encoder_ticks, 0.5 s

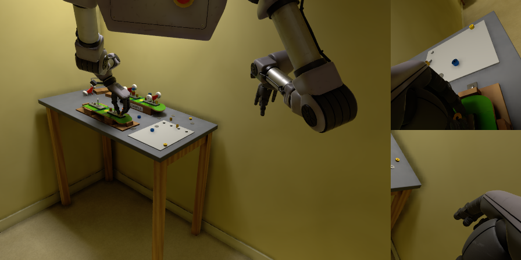R joints -36 30 139 9 -65 24, 306 -329 1006, 0 0 -100, 100 0 0, 96, tips 15 -12 123, 26 105 124, 5 106 125, -16 106 122, -40 102 103. L joints 28 13 53 46 -94 -108, 484 297 846, 1 0 -100, 17 99 1, 5, tips 16 -38 124, 21 -58 125, 5 -57 125, -12 -41 57, -27 -39 53. Torso joints 764. Base. Camera -693 -130 1348, 90 4 -43, 9 -99 8
1642,2385,3632,2154,1312,2326,96,15,-12,123,26,105,124,5,106,125,-16,106,122,-40,102,103,2372,2195,2656,2577,980,814,5,16,-38,124,21,-58,125,5,-57,125,-12,-41,57,-27,-39,53,764,0,0,2048

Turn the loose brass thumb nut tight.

1642,2385,3631,2155,1312,2326,96,15,-12,123,26,105,124,5,106,125,-16,106,122,-40,102,103,2256,2220,2829,2627,1104,1079,8,16,-36,124,21,-60,125,5,-58,125,-11,-41,57,-27,-38,53,764,0,0,2048
